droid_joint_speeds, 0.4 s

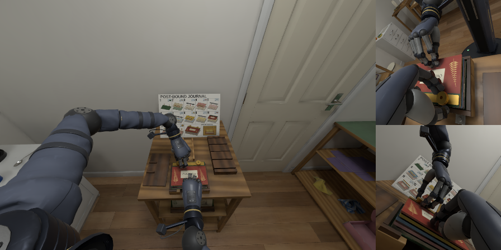R joints -12 0 -54 110 -69 -36 58, 398 121 77, 68 26 -69, 65 24 72, 0, tips 12 49 121, 21 49 125, 3 53 127, -13 46 121, -28 49 109. L joints 87 43 -110 85 130 -70 -100, 475 189 83, 0 0 -100, 61 79 0, 29, tips 15 -25 124, 24 -68 125, 6 -69 125, -10 -40 66, -21 -39 59. Torso joints 761. Base. Camera 131 27 634, 74 25 -63, 32 -95 0

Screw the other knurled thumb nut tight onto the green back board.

[0.00, 0.00, 0.00, 0.00, 0.00, 0.00, 0.00, 1.00, 0.000, 0.000, 0.000, 0.000, 0.000, 0.000, 0.000, 0.000, 0.000, 0.000, 0.000, 0.000, 0.000, 0.000, 0.000, 0.00, 0.00, 0.00, -0.01, 0.00, 0.00, 0.00, 0.92, 0.004, -0.070, -0.007, -0.007, 0.041, -0.004, 0.000, 0.000, 0.000, 0.000, 0.000, 0.000, 0.000, 0.000, 0.000, 0.000, 0.000, 0.000, 0.000]
